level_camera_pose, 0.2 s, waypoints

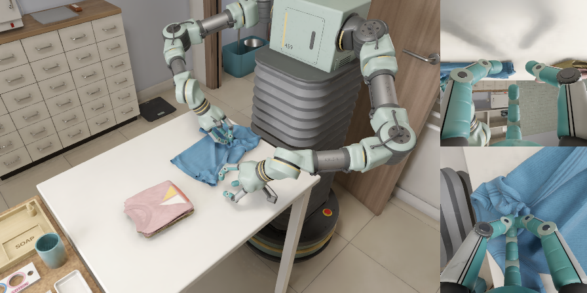R 29 768 950, 57 82 -3, -82 58 5, 0, tips 0 -4 148, 3 6 146, -9 1 148. L 22 758 715, -62 70 35, -16 33 -93, 39, tips 0 28 147, 24 -14 147, -24 -14 147. Base. Camera 1642, 0 65 76, 100 0 0
R507692488557582497418558505000t500500500i500500500m500500500 L506689429438570535484533407039t500500500i500500500m500500500 B500500500

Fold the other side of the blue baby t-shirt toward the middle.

R507692488557582497418558505040t500528480i471480474m535484470 L501692431437569536486535407040i501500500m500499500
